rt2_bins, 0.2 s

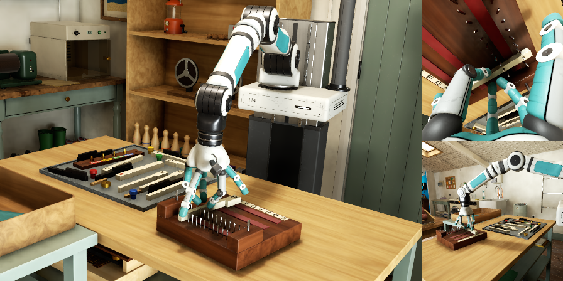R 756 86 878, -2 -4 -100, -28 -96 4, 18, tips 0 -18 146, 108 -35 133, 10 13 146, -10 13 146, -108 -35 133. Base. Camera 1815 627 1358, -86 -43 -26, -46 89 5

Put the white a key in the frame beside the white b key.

0 128 128 135 128 128 128 223 128 129 128 129 128 127 128 128 128 128 128 128 127 127 127 128 128 128
